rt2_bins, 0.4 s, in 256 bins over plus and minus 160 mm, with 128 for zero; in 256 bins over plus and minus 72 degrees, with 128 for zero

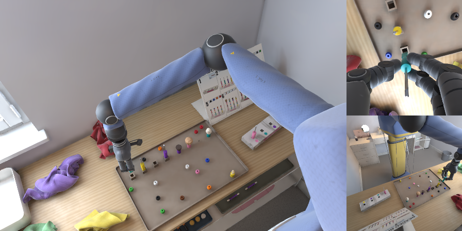R 778 31 138, 0 1 -100, -88 48 1, 6, tips 0 -16 177, 15 14 178, -15 11 178. Base. Camera 133 215 1258, 50 -35 -79, -64 -77 -6

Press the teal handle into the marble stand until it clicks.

0 90 83 152 127 128 129 255 128 129 127 128 127 127 128 128 128 128 128 128
